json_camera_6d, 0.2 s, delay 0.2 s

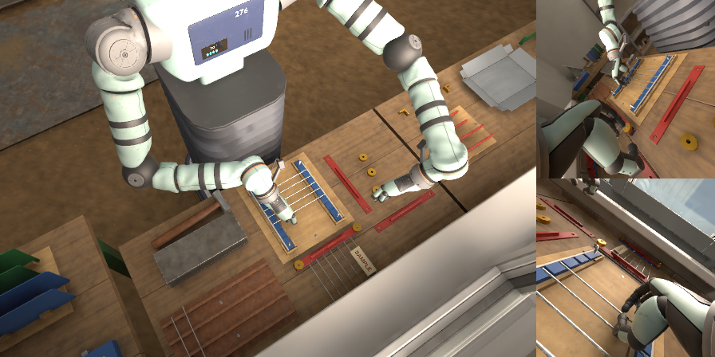R 59 109 1044, 19 32 93, 54 75 -37, 0, tips 15 29 90, 16 46 92, 6 38 52. L 321 50 975, 0 43 90, 94 -30 14, 19, tips 14 -17 91, 14 -61 92, 5 -36 62. Base. Camera 1001, 0 -43 -90
{"right": {"position": [0.059, 0.109, 1.044], "rotation": [0.819, -0.573, 0.032, 0.542, 0.754, -0.372], "gripper": 0.000, "thumb": [0.015, 0.029, 0.090], "index": [0.016, 0.046, 0.092], "middle": [0.006, 0.038, 0.052]}, "left": {"position": [0.321, 0.050, 0.975], "rotation": [-0.332, -0.853, 0.402, 0.943, -0.300, 0.143], "gripper": 0.019, "thumb": [0.014, -0.017, 0.091], "index": [0.014, -0.061, 0.092], "middle": [0.005, -0.036, 0.062]}, "base": [0.000, 0.000, 0.000]}

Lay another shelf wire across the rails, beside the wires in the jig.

{"right": {"position": [0.059, 0.109, 1.044], "rotation": [0.819, -0.573, 0.032, 0.541, 0.754, -0.372], "gripper": 0.004, "thumb": [0.015, 0.027, 0.090], "index": [0.015, 0.052, 0.092], "middle": [0.006, 0.037, 0.061]}, "left": {"position": [0.321, 0.050, 0.975], "rotation": [-0.332, -0.853, 0.401, 0.943, -0.300, 0.142], "gripper": 0.019, "thumb": [0.014, -0.016, 0.091], "index": [0.014, -0.061, 0.092], "middle": [0.005, -0.036, 0.062]}, "base": [0.000, 0.000, 0.000]}
